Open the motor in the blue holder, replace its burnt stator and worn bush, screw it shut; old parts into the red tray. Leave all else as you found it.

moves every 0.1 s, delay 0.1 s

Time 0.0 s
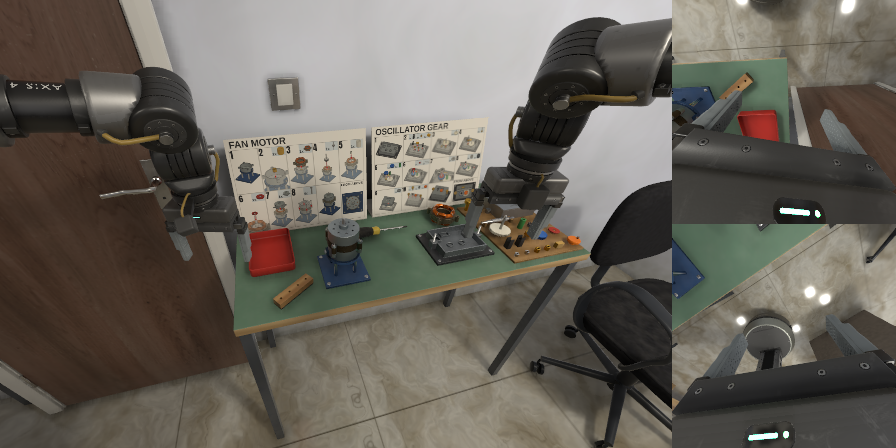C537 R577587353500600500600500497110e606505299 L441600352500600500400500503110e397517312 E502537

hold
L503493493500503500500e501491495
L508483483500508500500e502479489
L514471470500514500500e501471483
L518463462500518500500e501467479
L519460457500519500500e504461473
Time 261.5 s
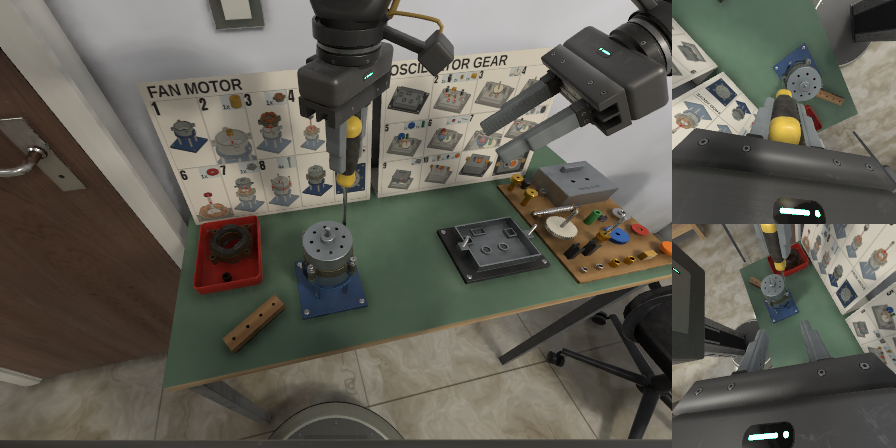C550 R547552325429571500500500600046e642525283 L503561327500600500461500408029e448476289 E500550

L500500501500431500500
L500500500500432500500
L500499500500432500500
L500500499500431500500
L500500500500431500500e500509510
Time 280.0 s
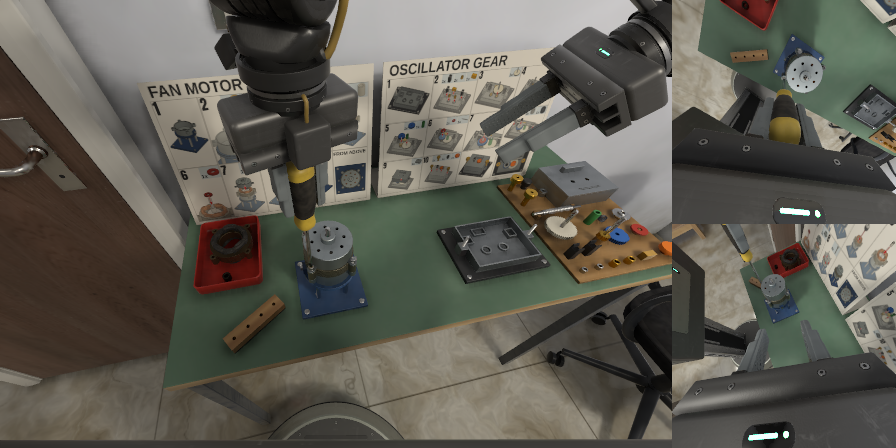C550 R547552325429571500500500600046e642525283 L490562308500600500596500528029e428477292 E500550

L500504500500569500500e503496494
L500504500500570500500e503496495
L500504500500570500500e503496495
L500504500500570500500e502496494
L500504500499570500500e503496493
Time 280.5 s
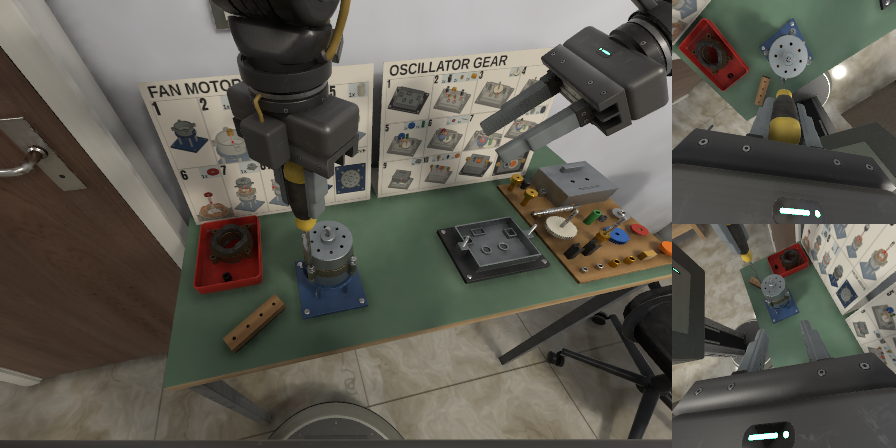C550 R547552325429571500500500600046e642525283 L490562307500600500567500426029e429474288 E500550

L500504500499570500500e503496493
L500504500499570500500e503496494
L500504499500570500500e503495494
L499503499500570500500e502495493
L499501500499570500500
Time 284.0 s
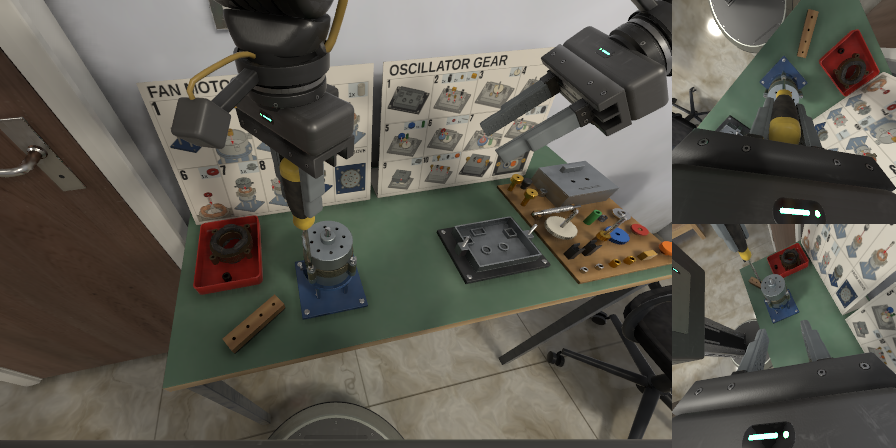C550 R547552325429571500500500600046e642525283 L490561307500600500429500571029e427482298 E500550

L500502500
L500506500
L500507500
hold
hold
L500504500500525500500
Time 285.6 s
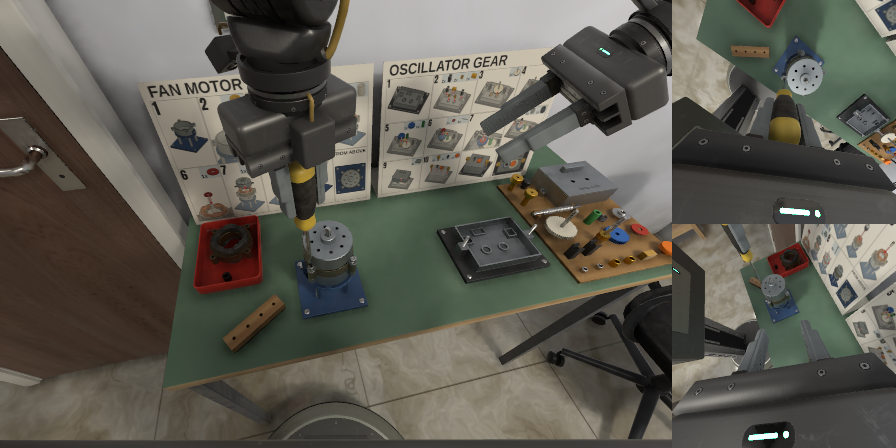C550 R547552325429571500500500600046e642525283 L490562308500600500592500539029e428478293 E500550

L500504500500570500500e501496494
L500504500500570500500e501496494
L500504500500570500500e502496494
L500504500499571500500e502495494
L500504500499570500500e501495494
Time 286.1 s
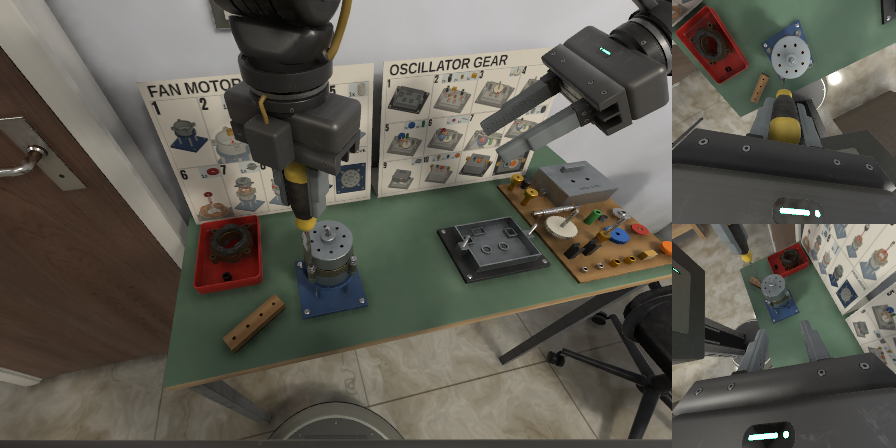C550 R547552325429571500500500600046e642524283 L490562307500600500575501433029e429475289 E500550

L500504500499570500500e501496494
L499504500500570499500e501496494
L499504500500570499500e501496494
L499503499499570499500e502495493
L500501500499570500500
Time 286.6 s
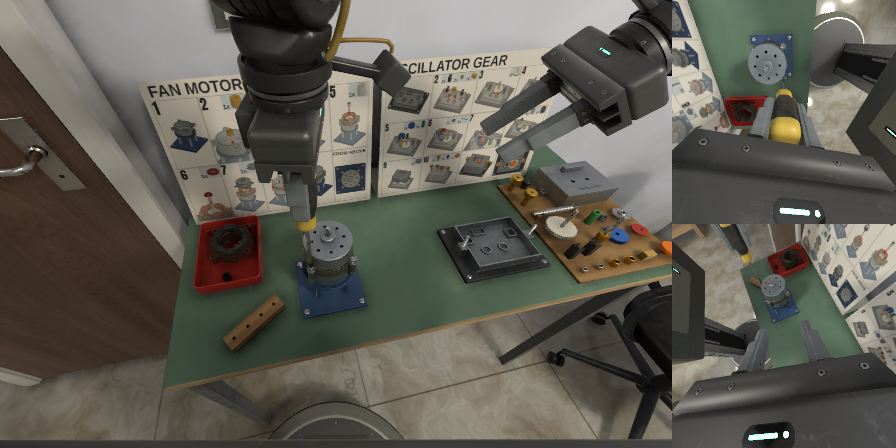C550 R547552325429571500500500600046e642525283 L490562307500600500473500404029e430472285 E500550

L500499500499562500500
L500497500500520500500
L499496500500472500500
L499496500500440500500e496503505
L499499500500432500500e497504507
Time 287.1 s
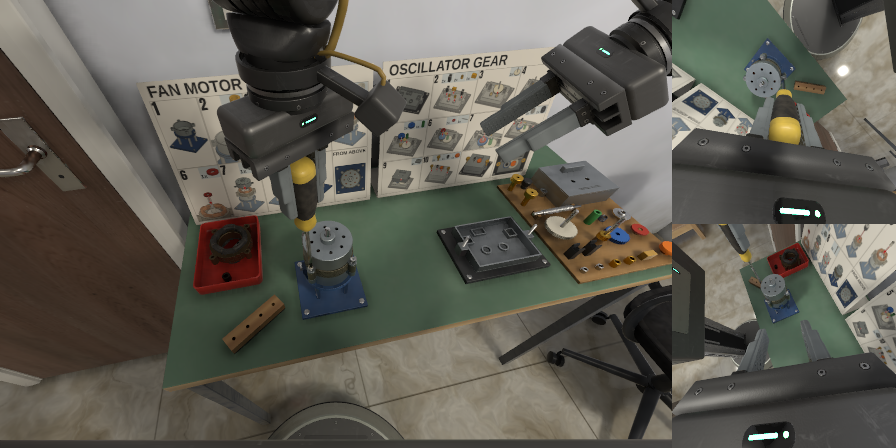C550 R547552325429571500500500600046e642525283 L490561307500600500442500418029e430472284 E500550

L501500500500432500500
L501500499500431500500
L500500500500431500500e497506508
L499500500500431500500
L500500500500431500500
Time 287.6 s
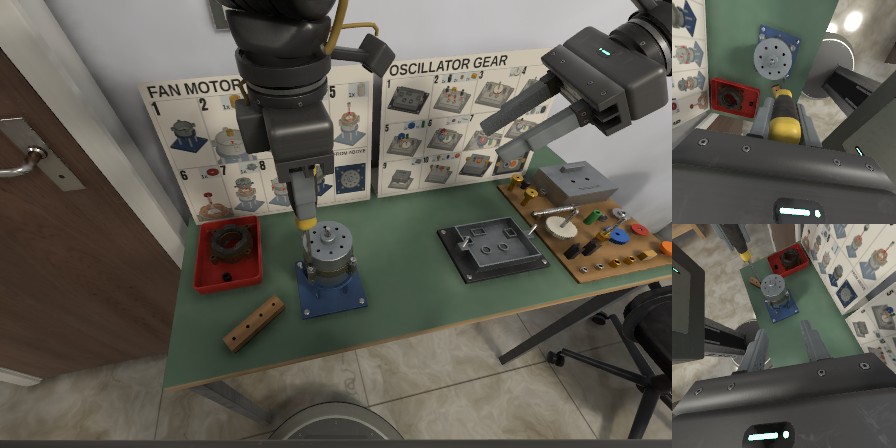C550 R547552325429571500500500600046e642525283 L490561307500600500548500412029e428474288 E500550

L500499500500431500500e499506508
L500500500500431500500
L500500500500431500500
L500500500500431500500e500505507
L500500500500431501500
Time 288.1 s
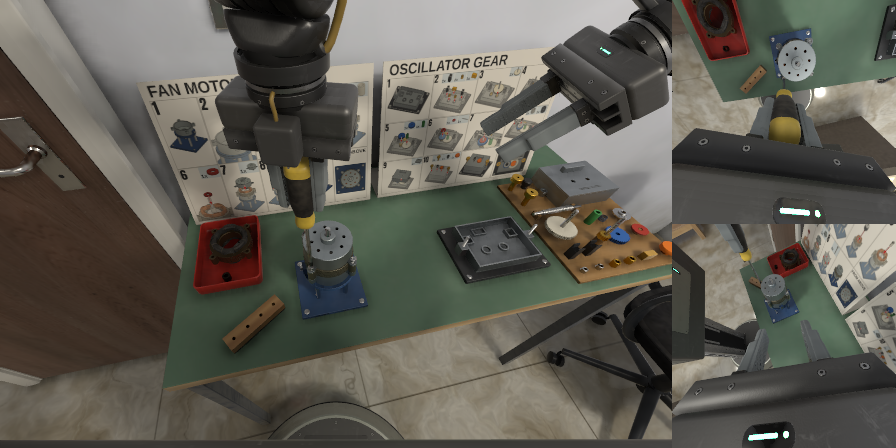C550 R547552325429571500500500600046e642524283 L490561307501600500600499505029e427477293 E500550

L500500500500431501500
L500500500500431500500e499506508
L500500500500431500500
L499500500500431500500
L499499500500431500500e499506506
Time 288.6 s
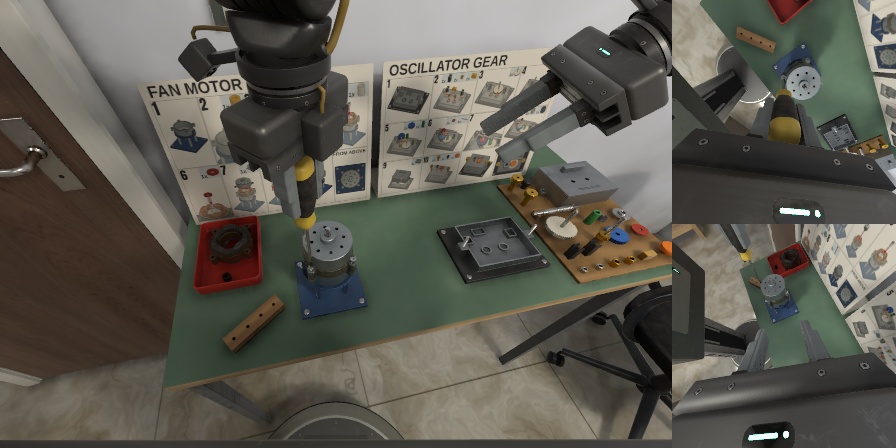C550 R547552325429571500500500600046e642525283 L490561307500600500539500592029e427480296 E500550

L500500500500430500500
L500503500500431500500
L500507499500435500500e500509510
L500507500500456500500e499506507
L499505500500479500500e499502503
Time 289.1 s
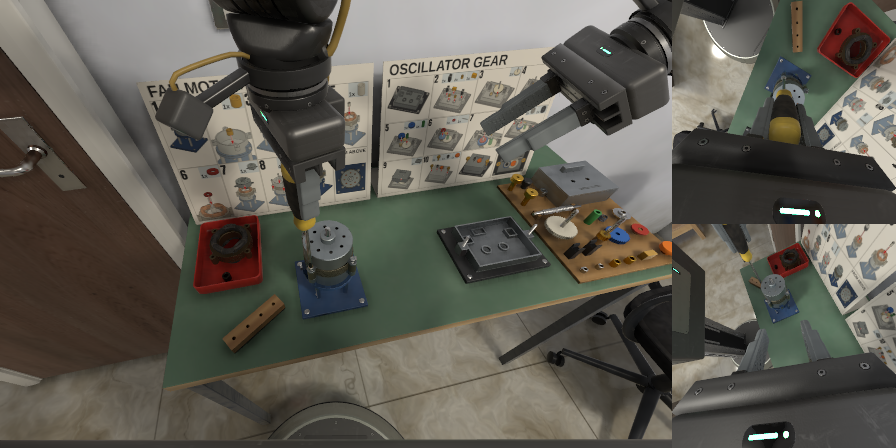C550 R547552325429571500500500600046e642524283 L490562307500600500437500577029e427483299 E500550

hold
hold
hold
L499504500499525500500
L499504500500550500500
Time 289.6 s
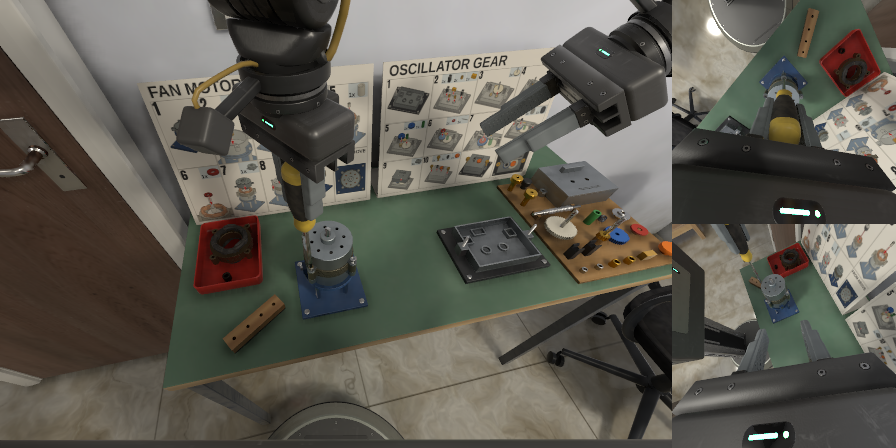C550 R547552325429571500500500600046e642525283 L490562308500600500430500571029e427483300 E500550

L499504500500568500500e500496495
L499504500500570500500e501495494
L500504500500570501500e502494494
L500504500500571501500e502495495
L500504501500570501500e502495494
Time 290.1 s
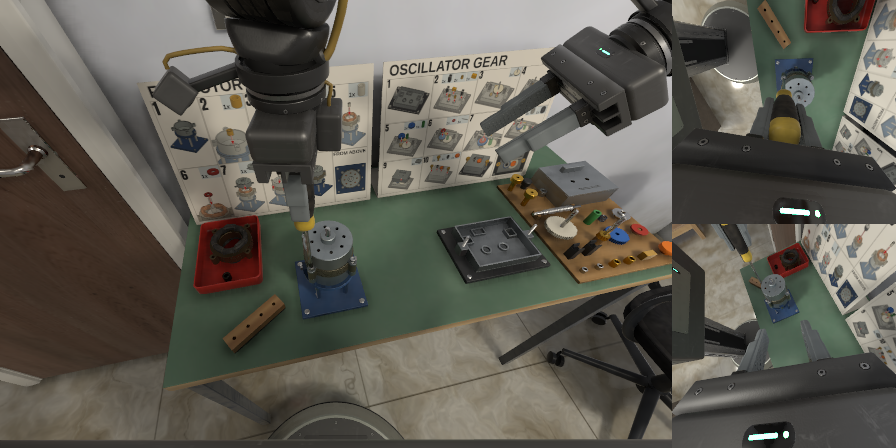C550 R547552325429571500500500600046e642525283 L490562308500600500527500596029e427481297 E500550

L500504501500570500500e501496494
L500504501500571500500e501496494
L500504500500571500500e502495494
L500504500500570500500e502495494
L500504500500570500500e502495494
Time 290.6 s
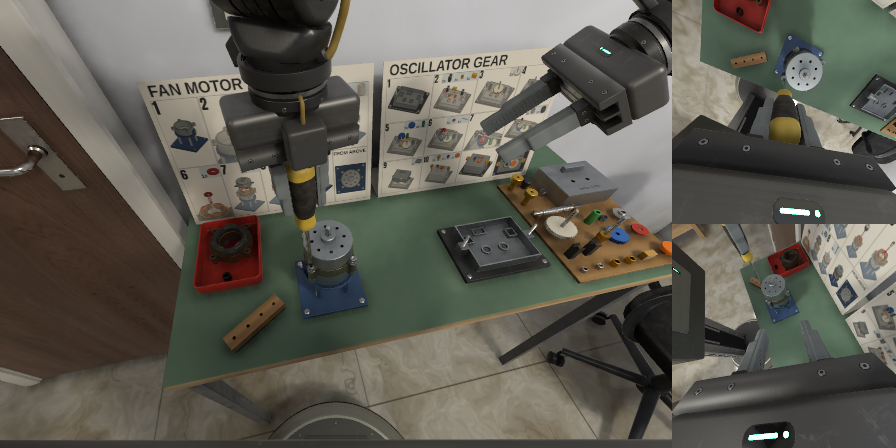C550 R547552325429571500500500600046e642524283 L490562308500600500599500517029e428478293 E500550

L500504500500570500500e501495494
L500504500500571500500e501495494
L500504500500571500500e501496494
L500504500499571500500e501496494
L500504500499570500500e501496494
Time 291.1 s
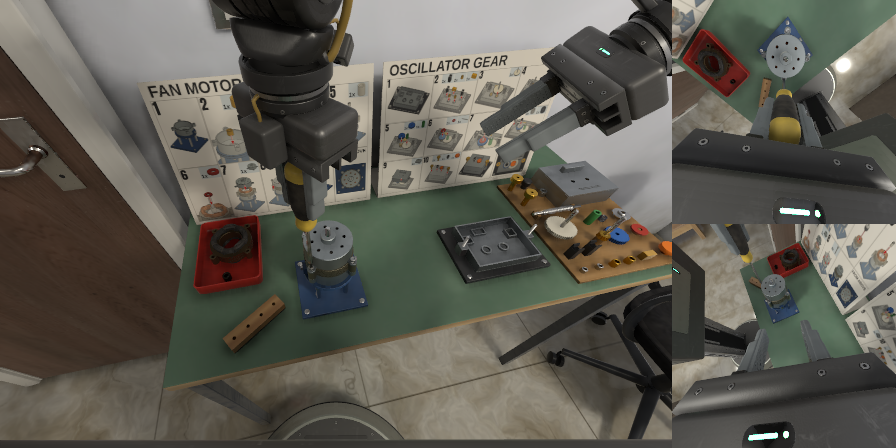C550 R547552325429571500500500600046e642525283 L490562307499600500558501419029e429475289 E500550

L499504500499571499500e501495494
L499504499499571499500
L499504499499571499500
L500501500499570500500
L500499500499563500500e503494491
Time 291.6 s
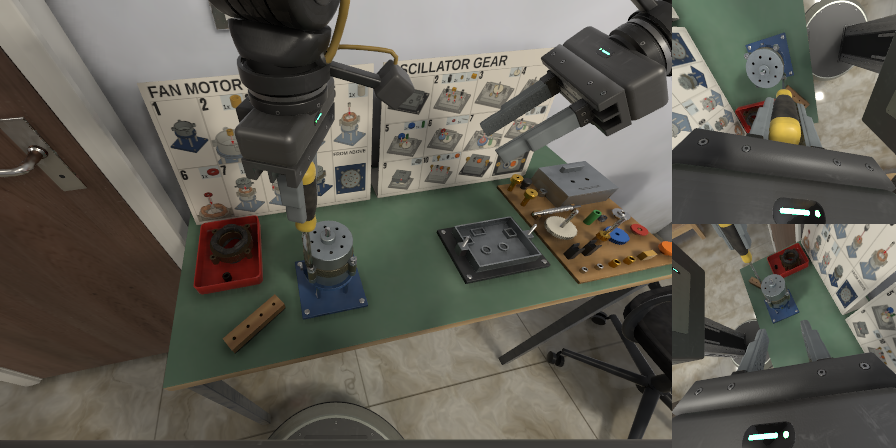C550 R547552325429571500500500600046e642525283 L490562307500600500452500412029e430473286 E500550

L500497500499522500500
L499496500500473500500
L500496499500441500500
L500499500500432500500e496505508
L500500500500431500500
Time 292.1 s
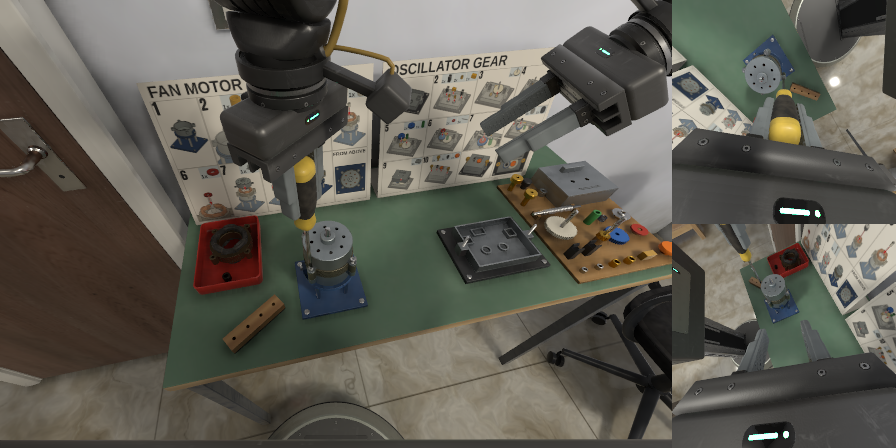C550 R547552325429571500500500600046e642525283 L490561307500600500461500408029e429473287 E500550

L500500500500431500500
L500499500500431500500e497506508
L500500500500431500500
L500500500500431500500
L500500500500431500500e499506508
